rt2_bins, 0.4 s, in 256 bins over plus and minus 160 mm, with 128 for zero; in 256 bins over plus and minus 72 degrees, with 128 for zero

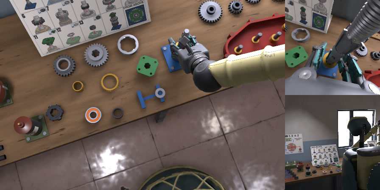R 684 -150 856, 71 0 -71, 1 -100 1, 46. Base. Camera 377 84 1822, 19 -6 -98, -32 -95 0

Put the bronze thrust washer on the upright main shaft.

0 128 128 107 128 128 128 174 128 128 128
